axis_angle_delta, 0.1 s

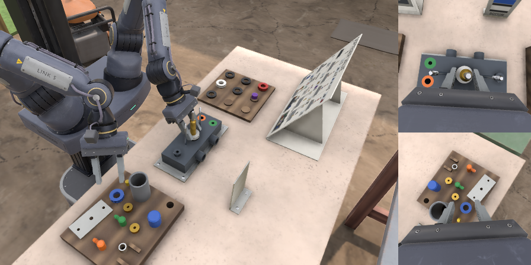R 449 -304 125, 31 -39 -87, -79 -62 0, 48. L 511 -4 72, 50 0 -87, 1 -100 0, 39. Base. Camera 890 -570 806, -36 57 -73, 84 54 1

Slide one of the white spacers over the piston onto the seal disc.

right position: 0.0 0.0 0.0; rotation: -0.23 -0.19 -0.95 0.1; gripper: 4.8
left position: 0.0 0.1 -0.2; rotation: 0.45 0.88 0.15 0.1; gripper: 4.9
base: 0.0 0.0 0.0
